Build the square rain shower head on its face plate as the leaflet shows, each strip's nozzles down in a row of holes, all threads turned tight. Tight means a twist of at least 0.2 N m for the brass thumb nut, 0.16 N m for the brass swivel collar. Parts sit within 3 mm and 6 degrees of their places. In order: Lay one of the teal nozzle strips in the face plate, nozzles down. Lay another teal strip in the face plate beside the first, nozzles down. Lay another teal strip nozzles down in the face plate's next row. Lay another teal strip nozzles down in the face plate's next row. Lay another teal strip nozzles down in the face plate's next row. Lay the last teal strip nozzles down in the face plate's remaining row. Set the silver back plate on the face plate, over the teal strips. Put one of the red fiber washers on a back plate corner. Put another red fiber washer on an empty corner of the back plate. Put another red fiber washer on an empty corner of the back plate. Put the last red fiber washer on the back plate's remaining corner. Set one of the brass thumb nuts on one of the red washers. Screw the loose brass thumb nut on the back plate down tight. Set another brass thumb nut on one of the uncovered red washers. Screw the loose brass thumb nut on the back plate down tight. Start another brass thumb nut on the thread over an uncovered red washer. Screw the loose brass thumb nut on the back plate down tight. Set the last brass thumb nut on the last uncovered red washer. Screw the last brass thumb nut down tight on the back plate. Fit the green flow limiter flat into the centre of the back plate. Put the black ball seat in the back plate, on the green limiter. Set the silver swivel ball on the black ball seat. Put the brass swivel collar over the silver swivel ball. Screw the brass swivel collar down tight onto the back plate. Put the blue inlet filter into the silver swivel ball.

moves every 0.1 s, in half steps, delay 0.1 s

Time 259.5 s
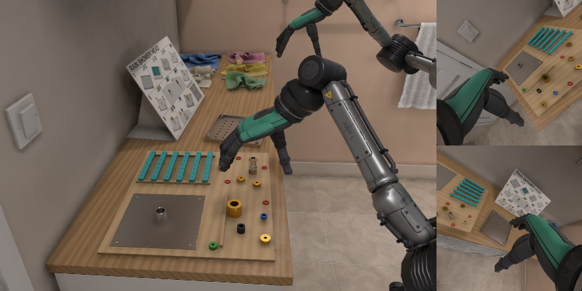C529 R557577530501600499405501531096t515488623i521606624m504606625r487607622l472604602e639583549 L515595405500600500595500470096t515512623i521394624m504394625r487393622l472396602e570592333

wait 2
Li501500500r500511501l500502501
Li502500500m501500500r500542494l502524507
Li502500500m502500500r502563467l506554496
Lr503551448l507561468
Ll504537454
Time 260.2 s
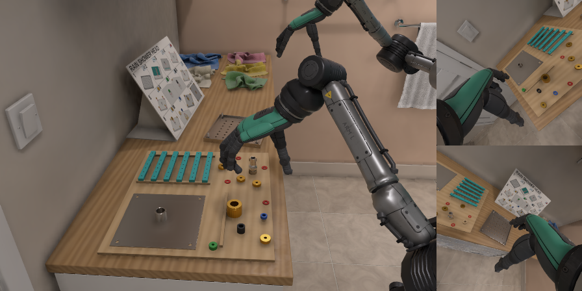C529 R557577530501600499405501531096t515488623i521606624m504606625r487607622l472604602e639583549 L515595405500600500595500470096t515512623i523395624m505394625r488437613l474423609e570592333

Ll502511463
Ll500500484
Li501502501r500499495l501500495
R513506501 L501504510t500494501i501509501m500506500l500500498
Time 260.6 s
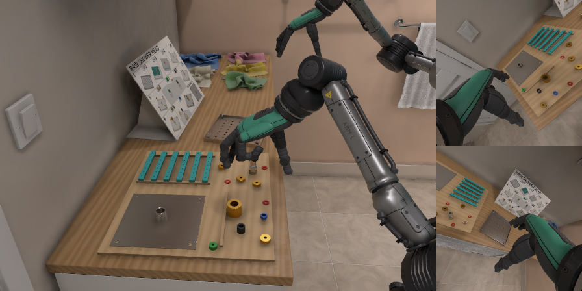C529 R557577530501600499405501531096t515488623i521606624m504606625r487607622l472604602e639583549 L515595405500600500595500470096t515512623i523394624m506394625r490461571l479461562e570592333

R535516500 L504512524t500489501i500514501m500512500
R555526502 L505526534t500489501i500512500m500512500
R570534505 L506540536t500488500i500510500m500512500
R576536506 L506542529502498501500t500487500i500511500m500512500
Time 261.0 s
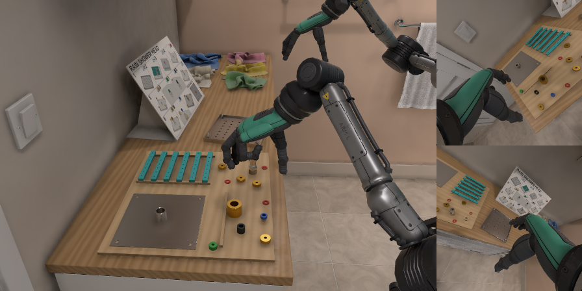C529 R565581531500600500405500531096t515488623i521606624m504606625r487607622l472604602e652586552 L515599411500600500595500470079t515501624i524409625m506406625r490460566l479461560e569594336

R575536503 L505534519t500487500i500512500m500512500
R575536503 L503520511t500487500i500511500m500512500
R575536503 Lt500489500i500512500m500512500
R564530501 Lt500490500i500512500m500512500
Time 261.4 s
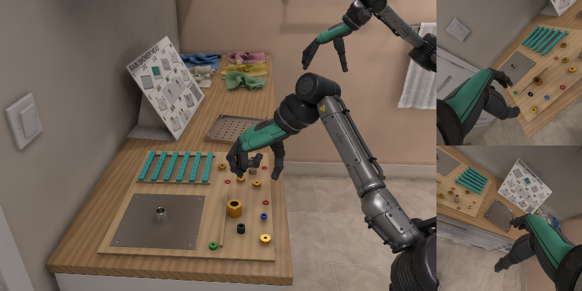C529 R582589532500600500405500531096t515488623i521606624m504606625r487607622l472604602e678581552 L516606415500600500596500471048t515485624i524423626m506421625r490460566l479461560e569596337

R548522501498500499500 Lt500491500i500506500m500512500
R529514501 L500500500t500491500i500506500m500505500
Lt500497500m500505500
Lt500497500
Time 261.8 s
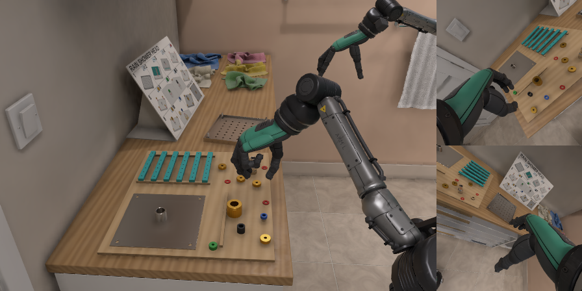C529 R591594532500600500405500531096t515488623i521606624m504606625r487607622l472604602e691575548 L516606415500600500596500471026t515474624i524433626m506433625r490460566l479461560e569596337

Lt500498499i500502499m500502499
R500500500 Lt500492499i499504499m500504499r500500498l500500498
Lt500499500i500501500m500501500r500500499l501500500
Lt500496499i500502499m500503499r500500499l500500499
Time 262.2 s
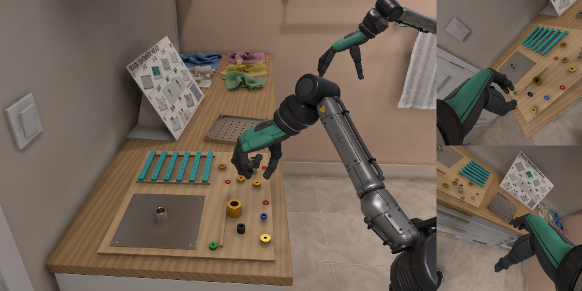C529 R591594532500600499405501531096t515488623i521606624m504606625r487607622l472604602e691575548 L516606415500600500596500471017t515470624i523437625m506437625r490460565l478461559e569596337

L501498498t500502501i501498501m501498501r500500501l500500501
Li500498500
Lm500498501
Li500499500
hold
B500499500
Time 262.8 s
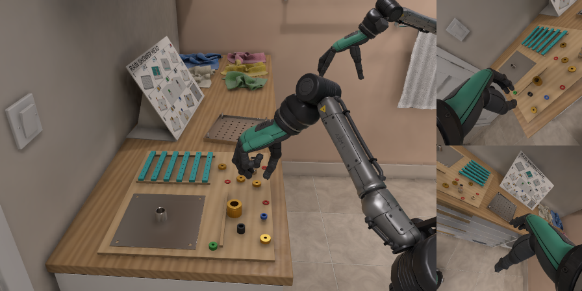C529 R591594532500600500405501531096t515488623i521606624m504606625r487607622l472604602e691575548 L516606415500600500596500471021t515471625i524435625m506435626r490460566l478461559e569596337

B503495502
B508488504
B513480507
B518472510
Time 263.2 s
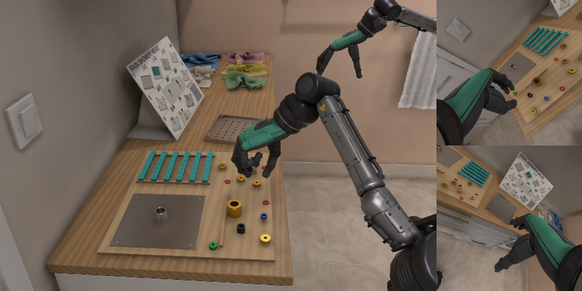C529 R588593536500600500405500530096t515488623i521606624m504606625r487607622l472604602e688575554 L515606418500600501596501472021t515471625i524435625m506435626r490460566l478461559e568596341

B523464513
B527458515
B530453517
B533449518
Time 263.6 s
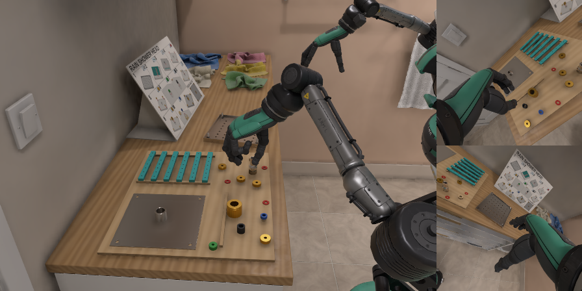C529 R578594554500600500403500526096t515488623i521606624m504606625r487607622l472604602e676575575 L510606432500600500597500476021t515471625i524435625m506435626r490460566l478461559e566596358

B535445519
B537443520
B537443520
B537444520
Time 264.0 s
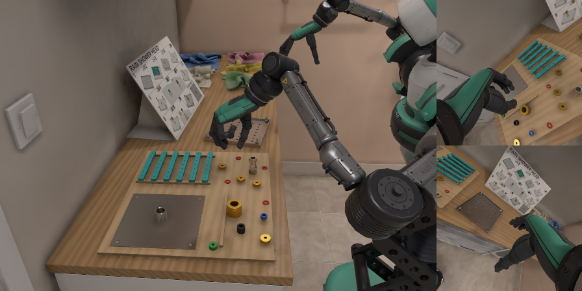C529 R564594574500600500402501521096t515488623i521606624m504606625r487607622l472604602e664575597 L502606449500600500598500481021t515471625i524435625m506435626r490460566l478461559e564596375

B536445520
B534448519
B530452517
B527457515
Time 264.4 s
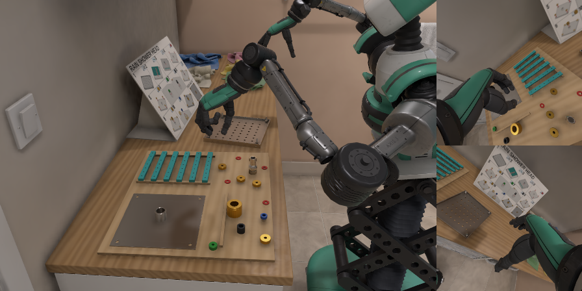C529 R546594597501600499401501514096t515488623i521606624m504606625r487607622l472604602e641575630 L492606469500600500599500488021t515471625i524435625m506435626r490460566l478461559e558596401

B523463513
B519471510
B514478507
B509486505
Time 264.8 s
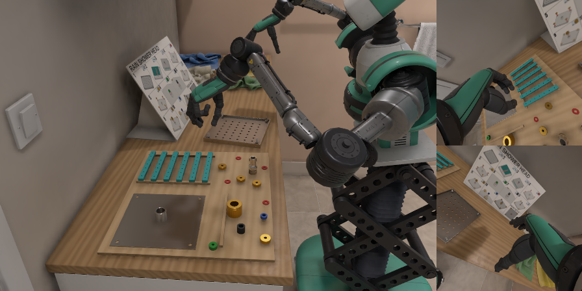C529 R536594609501600499401501511096t515488623i521606624m504606625r487607622l472604602e630575644 L487606479500600500600500491021t515471625i524435625m506435626r490460566l478461559e554596413

hold
hold
hold
hold
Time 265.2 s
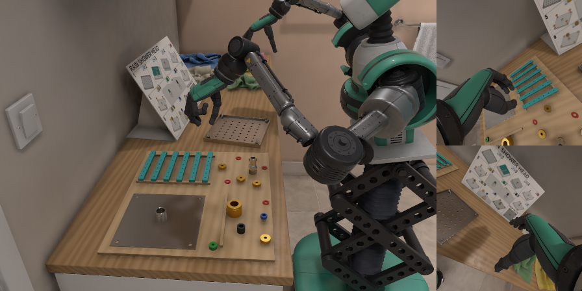C529 R535594609500600500401501511096t515488623i521606624m504606625r487607622l472604602e629575646 L487606479500600500600500491021t515471625i524435625m506435626r490460566l478461559e554596414

hold
hold
hold
hold
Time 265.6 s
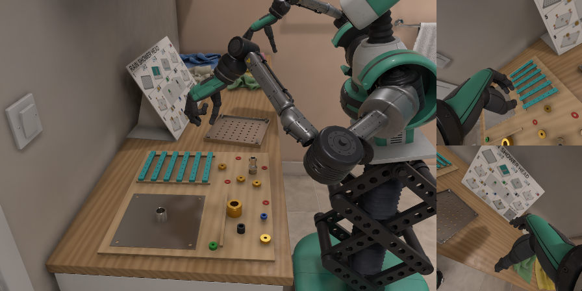C529 R535594610501600500401501511096t515488623i521606624m504606625r487607622l472604602e629575646 L486606479500600500600500491021t515471625i524435625m506435626r490460566l478461559e554596414

L500516504
L500538512501500503500
L500556519
L500566523501498503500
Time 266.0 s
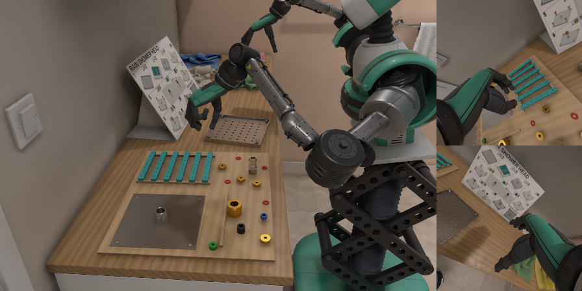C529 R535594610501600500401501511096t515488623i521606624m504606625r487607622l472604602e629575646 L486613481499600500600501491021t515471625i524435625m506435626r490460566l478461559e555599414

L498568527501498503500
L499562525500500504500
L499548521
L501532514
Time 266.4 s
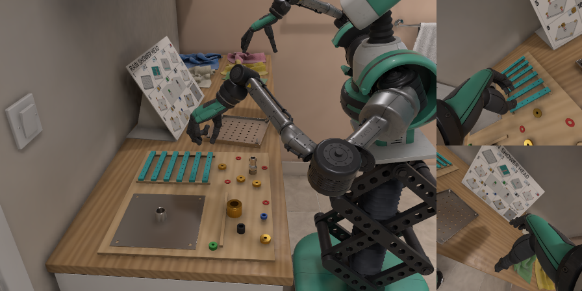C529 R535594610501600500401501511096t515488623i521606624m504606625r487607622l472604602e629575646 L486625486497600500600503492021t515471625i524435625m506435626r490460566l478461560e556604415

L500516507
L501504503
hold
hold
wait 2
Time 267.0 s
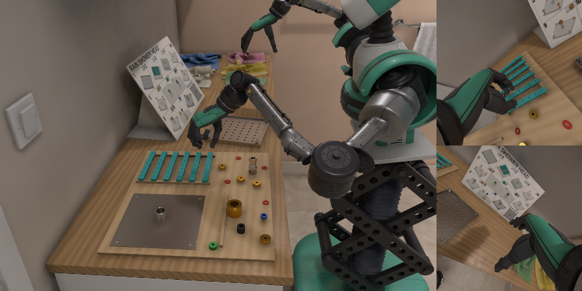C529 R535594610501600500401501511096t515488623i521606624m504606625r487607622l472604602e629575646 L486628488496600500600504492021t515471625i524435625m506435626r490460566l478461560e556606416

hold
hold
hold
L498500499
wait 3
L502516501
L503534502
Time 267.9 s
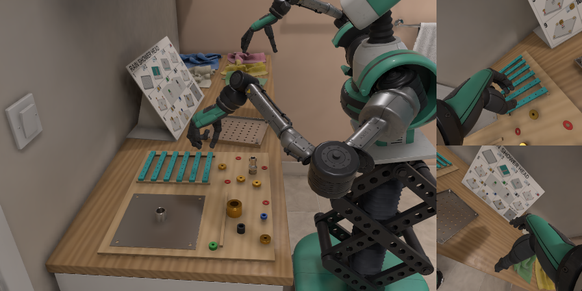C529 R535594610501600500401501511096t515488623i521606624m504606625r487607622l472604602e629575646 L485629488496600500600504492021t515471625i524435625m506435626r490460566l478461560e556606416

L503542499
L503540499
L503540499e509506493
L502538501502500501500
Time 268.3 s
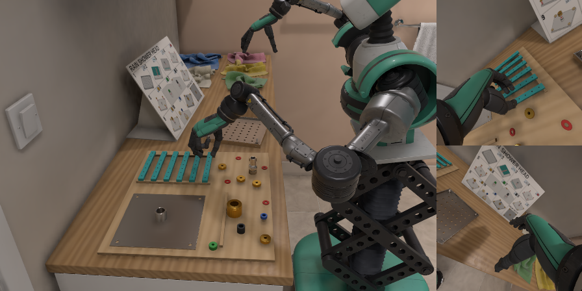C529 R535594610501600500401501511096t515488623i521606624m504606625r487607622l472604602e629576646 L486638488496600500600504492021t515471625i524435625m506435626r490460566l478461560e558609415

L503530499
L503522499
L500518500
L500518500
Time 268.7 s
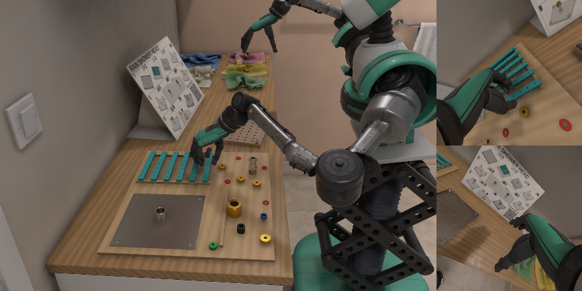C529 R535594610501600500401501511096t515488623i521606624m504606625r487607622l472604602e629576646 L486644488496600501600504492021t515471625i524435625m506435626r490460566l478461560e559610414

L500510500
hold
hold
Lt500493500i500505500m500505500
hold
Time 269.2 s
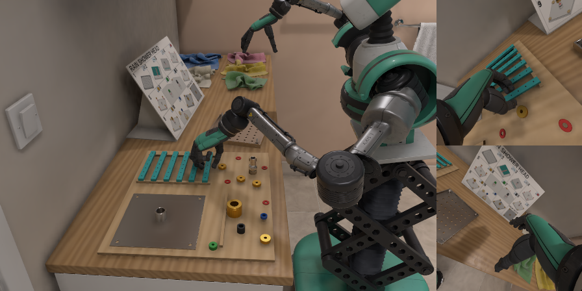C529 R535594610501600500401501511096t515488623i521606624m504606625r487607622l472604602e629576646 L486646488496600501600504492020t515471625i524435625m506436626r490460566l478461560e560611414

Lt500494500i500505500m500506500
Lt500498499i500501500m500501499
Lt501492497i499503499m500503498r500500499l500500499
Lt501486495i499505498m500505497r500500497l501500497
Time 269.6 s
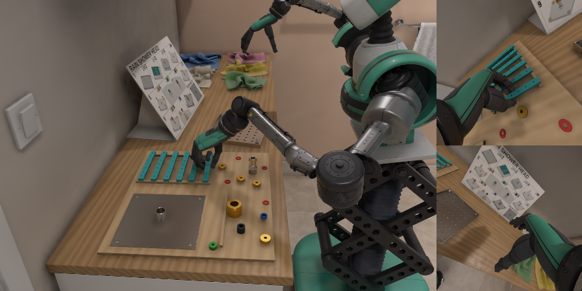C529 R535594610501600500401501511096t515488623i521606624m504606625r487607622l472604602e629576646 L486646488496600501600504492013t515467625i524439626m506439626r490460566l478461559e560611414

Lt501484495i499507498m500507497
Li499508497r500500497l501499497
Lm499508497r500500497l501499497
hold
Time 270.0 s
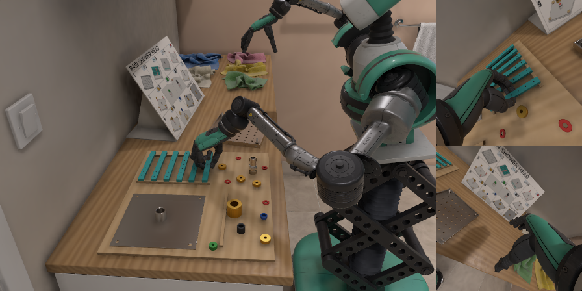C529 R535594610501600500401501511096t515488623i521606624m504606625r487607622l472604602e629576646 L486646488496600501600504492011t515466624i524440625m506439625r490460562l479460555e560611414

Li499507498r500500497l500500498
hold
Lm500507497r500500497l500500498
L502492501
L502480504
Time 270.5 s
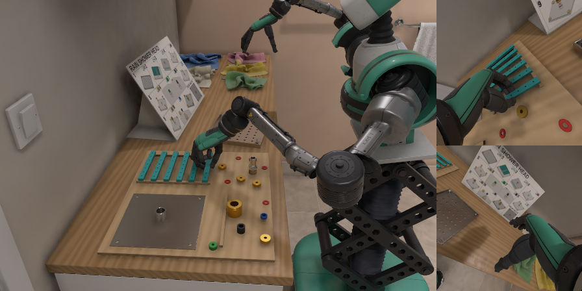C529 R535594610501600500401501511096t515488623i521606624m504606625r487607622l472604602e629576646 L486646488496600501600504492011t515466624i524440625m506439625r491460559l479460553e560611414

L507466511i498507498r499499498l500499499
L518458525500502500500
L527452540500504500500
L536444552500506500500r500498499l500499499
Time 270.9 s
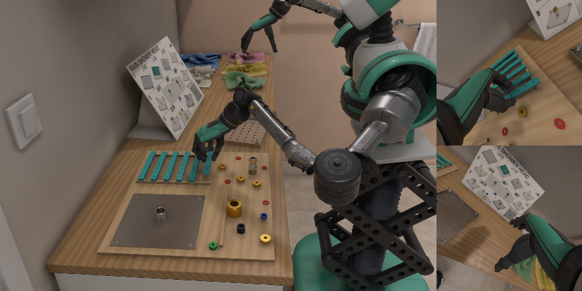C529 R535594610501600500401501511096t515488623i521606624m504606625r487607622l472604602e629576646 L489639492496600501599504491011t515466624i523439625m506440625r490459557l479459552e556609417

L543442561498508499500
L546444567498508499500e460484544
L550454572500506500500e460488551
L551464575500506500500
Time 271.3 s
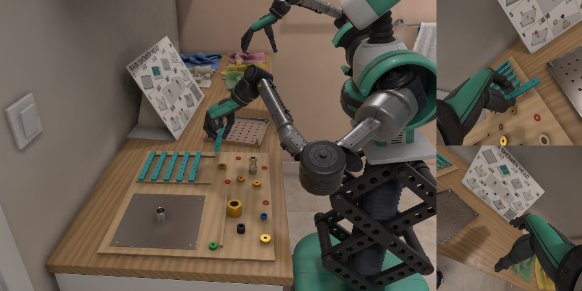C529 R535594610501600500401501511096t515488623i521606624m504606625r487607622l472604602e629575646 L498626506496600501599504486011t515466624i523439626m506440625r490457556l478458551e548607426

L554478577500508500500
L555492580500508500500
L555508580500506500500
L554522577501506498500
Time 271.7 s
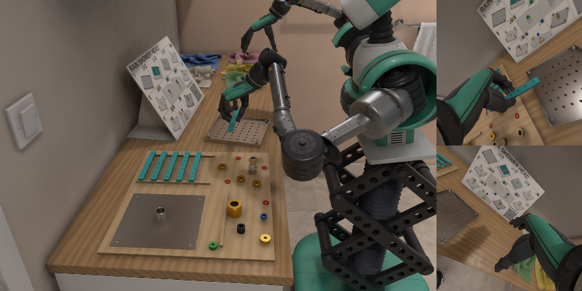C529 R535594610501600500401501511096t515488623i521606624m504606625r487607622l472604602e629576646 L508623521495600501598505481011t515466624i523439626m506440625r490457556l478458551e543608437

L552536573501508498500e488514558
L549546569500508500500e493516554
L544552563500506500500e500522551
L539556559500506500500e504524547
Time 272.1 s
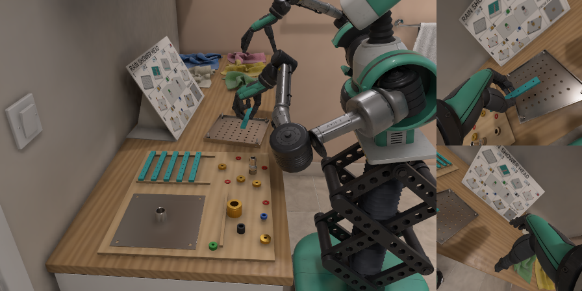C529 R535594610501600500401501511096t515488623i521606624m504606625r487607622l472604602e629576646 L521631539496600501597504476011t515466624i523439626m506440625r490457556l478458551e540613453

L534552548500506500500
L526538534
L515524521503502499500
hold
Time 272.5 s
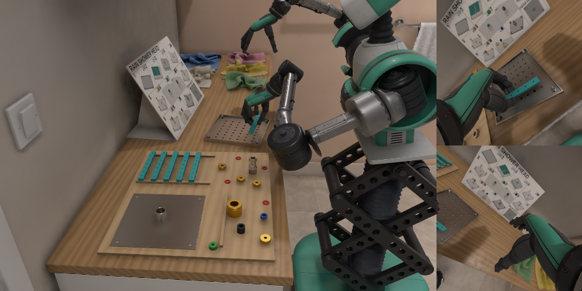C529 R535594610501600500401501511096t515488623i521606624m504606625r487607622l472604602e629575646 L527642548496600501596504473011t515466624i523439626m506440625r490457556l478458551e541617459

L500500500500502500500
hold
hold
hold
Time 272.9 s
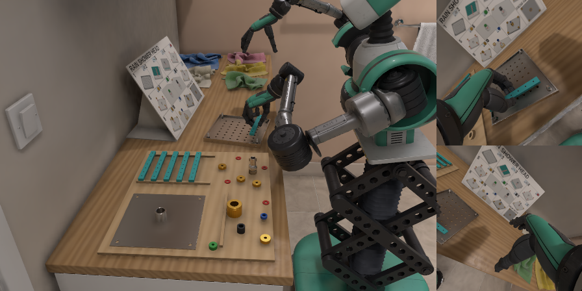C529 R535594610501600500401501511096t515488623i521606624m504606625r487607622l472604602e629575646 L527642549496600501596504472011t515466624i523439626m506440625r490457556l478458551e541617459

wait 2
L500502500
L501506498
L501508498
L500508500503500499500
L500510500
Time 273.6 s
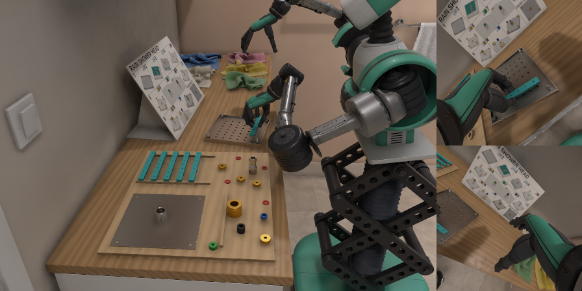C529 R535594610501600500401501511096t515488623i521606624m504606625r487607622l472604602e629575646 L527644549496600501596504472011t515466624i523439626m506440625r490457556l478458551e542617458

L501510498
L501508498
L501508498
L500508500
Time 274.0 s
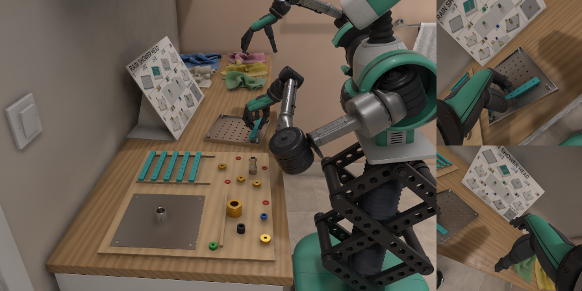C529 R535594610501600500401501511096t515488623i521606624m504606625r487607622l472604602e629575646 L527646549496600502596504472011t515466624i523439626m506440625r490457556l478458551e542618458

L500510500
L500510500
L500508500
L500506500
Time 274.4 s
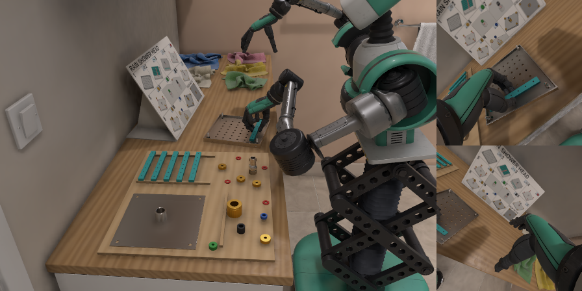C529 R535594610501600500401501511096t515488623i521606624m504606625r487607622l472604602e629575646 L527648549496600502596504472011t515466624i523439626m506440625r490457556l478458551e543619457

L500506500
L500500500
hold
hold
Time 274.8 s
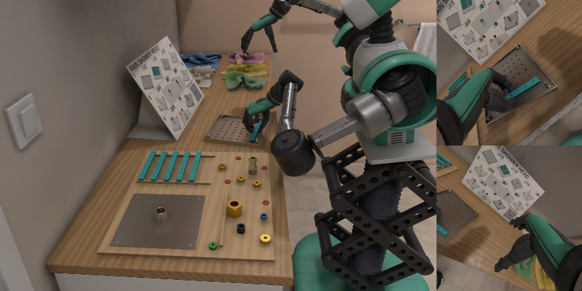C529 R535594610501600500401501511096t515488623i521606624m504606625r487607622l472604602e629575646 L527648549496600502596504472011t515466624i523439626m506440625r490457556l478458551e543619457

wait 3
Lt501487496
Lt501494498i500503499m500503499
Lt500501500i500499500m500499500
hold
Lt500502500i500498500m500498500
Lt500503500i500498500m500498500
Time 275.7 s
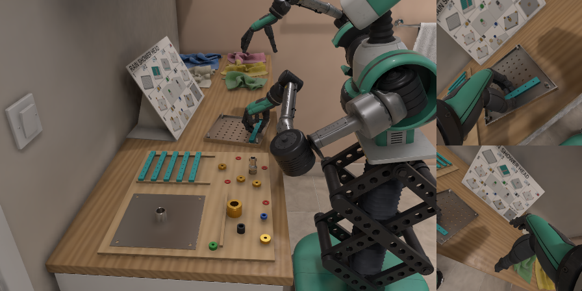C529 R535594610501600500401501511096t515488623i521606624m504606625r487607622l472604602e629575646 L527648549496600502596504472014t515467624i524438626m506438626r490457556l478458551e543619457

Lt500503500i500498500m500498500
Lt500503500
hold
L501490498t500503501
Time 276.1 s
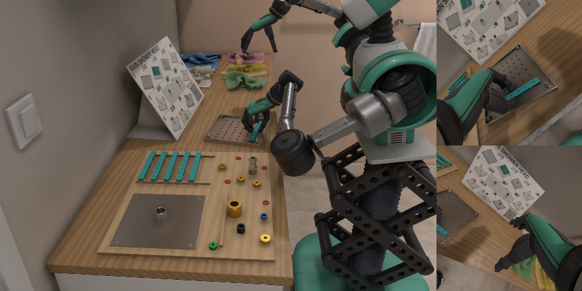C529 R535594610501600500401501511096t515488623i521606624m504606625r487607622l472604602e629575646 L527648549496600502596504472018t515469624i524436626m506436626r490457556l478458551e543619457

L501478498
L500478500t500501500r500502502l500501501
Li500501500m500501500r500502506l500502505
L500496500r500500505l500501504
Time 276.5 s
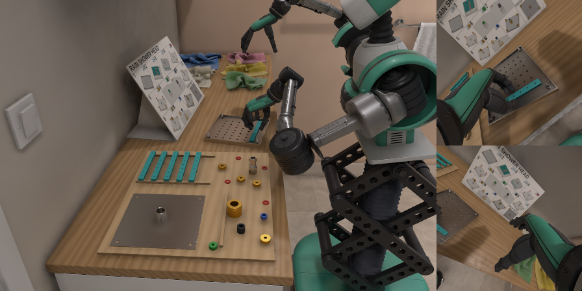C529 R535594610501600500401501511096t515488623i521606624m504606625r487607622l472604602e629575646 L527645549496600502596504472020t515471625i524435626m506436626r490459557l478459551e542618458

Lr500501503l501502504
Lm500499500r500500502l501501504
L492488490i500499500r500500502l501501504
L481472477500498500500r500500502
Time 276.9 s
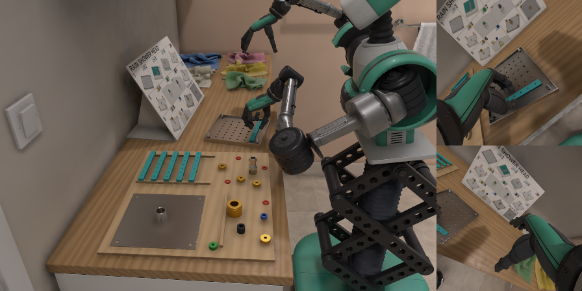C529 R535594610501600500401501511096t515488623i521606624m504606625r487607622l472604602e629575646 L527645548497600502596504472019t515471624i524436626m506436626r490459562l479461557e542618457

L467454462500496500500r500500502
L455442450500494500500r500500502
L449436441500494500500r500500502
L446438435500494500500e497466451
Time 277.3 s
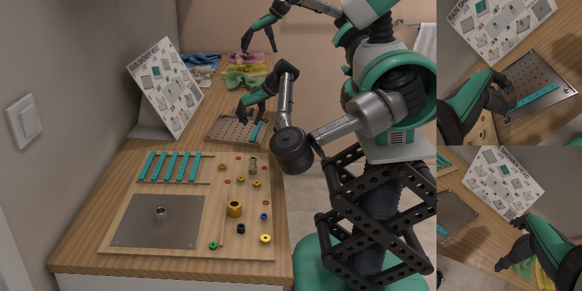C529 R535594610501600500401501511096t515488623i521606624m504606625r487607622l472604602e629575646 L519634539496600502597504475020t515471624i524435626m506435626r490459565l479461559e541613449

L443446431498492499500e499466448
L440452429497492501500
L437464427499494502500
L433474425500494500500
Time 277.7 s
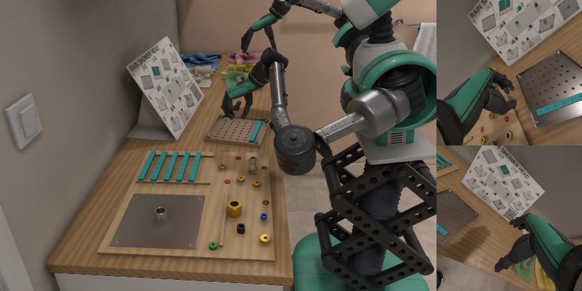C529 R535594610501600500401501511096t515488623i521606624m504606625r487607622l472604602e629576646 L507623524496600501598504480020t515471624i524435626m506435626r490459566l479461559e542607438

L432492422500492500500
L432508422500492500500
L436524424500494500500
L437538427499494502500e530500455
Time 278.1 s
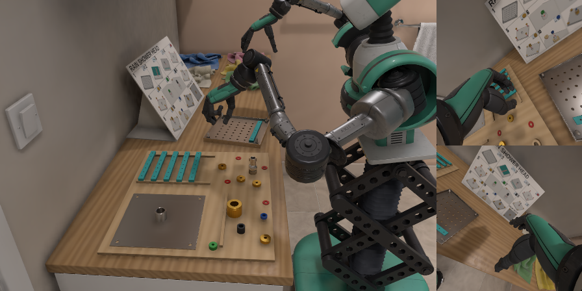C529 R535594610501600500401501511096t515488623i521606624m504606625r487607622l472604602e629576646 L492622507497600501599504485020t515471624i524435626m506435626r490459566l479461559e547607427

L441548432499492502500
L448554439500492500500
L460552450500494500500
L471540464499496502500
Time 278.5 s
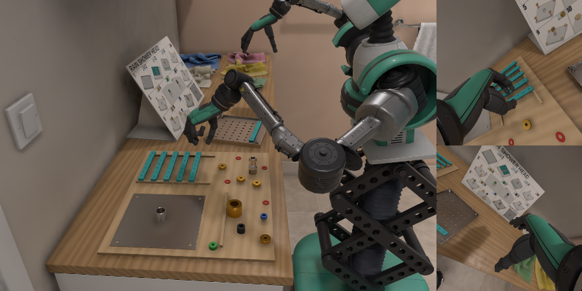C529 R535594610501600500401501511096t515488623i521606624m504606625r487607622l472604602e629575646 L480633492497600501599503490020t515471624i524435626m506435626r490459566l479461559e553608420

L482524480
hold
L501500498
hold
